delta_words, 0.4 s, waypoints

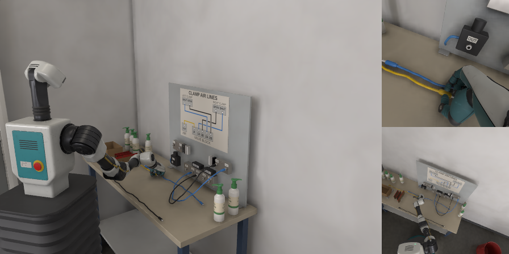R -229 811 1839, -24 92 32, 79 -1 61, 0, tips 18 37 106, 18 58 108, 7 43 68, -9 40 60, -21 40 55. Base. Camera 809, 0 26 97, 100 0 0

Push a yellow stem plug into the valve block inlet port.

R right 13 up 17 near 45 tipaway 1 cw 4 tipleft 1t501511494i503487493m500501496r500501496l500500498 B500500500
